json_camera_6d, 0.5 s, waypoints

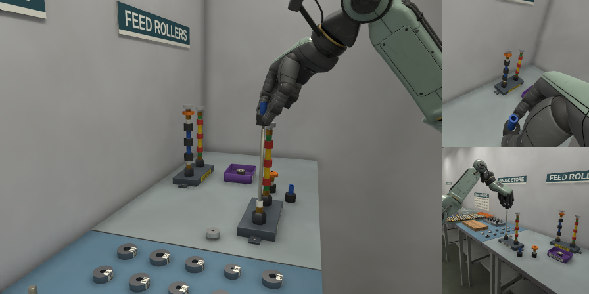R 89 -66 628, -43 89 14, -18 -24 96, 12, tips 20 32 149, 21 74 150, 8 54 75, -13 51 67. Base. Camera 338, 2 -97 -23
{"arm": {"position": [0.089, -0.066, 0.628], "rotation": [-0.886, -0.385, -0.259, -0.177, -0.236, 0.956], "gripper": 0.012, "thumb": [0.020, 0.032, 0.149], "index": [0.021, 0.074, 0.150], "middle": [0.008, 0.054, 0.075], "ring": [-0.013, 0.051, 0.067]}, "base": [0.000, 0.000, 0.000]}

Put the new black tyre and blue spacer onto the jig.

{"arm": {"position": [0.089, -0.054, 0.632], "rotation": [-0.885, -0.386, -0.260, -0.177, -0.236, 0.955], "gripper": 0.000, "thumb": [0.021, 0.044, 0.146], "index": [0.023, 0.062, 0.147], "middle": [0.008, 0.054, 0.075], "ring": [-0.013, 0.051, 0.067]}, "base": [0.000, 0.000, 0.000]}
